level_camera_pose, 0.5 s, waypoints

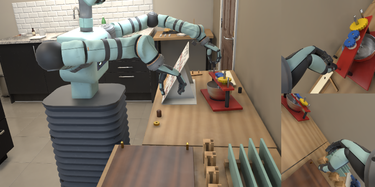R 87 353 900, 0 100 0, 100 0 6, 46, tips 12 10 105, 20 68 106, 5 69 105. L 392 418 1490, 3 100 -3, -92 4 39, 11, tips 12 -27 104, 20 -49 105, 5 -52 106. Base. Camera 605, -3 36 93, 100 7 0
R522588475500600500600500506046t500500500i500500500m500500500 L598605623503600497408504539011t500500500i500500500m500500500 B500500500

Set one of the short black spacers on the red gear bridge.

Rm500499500 L598611622503600497408504539000t500488496i499506498m500507498
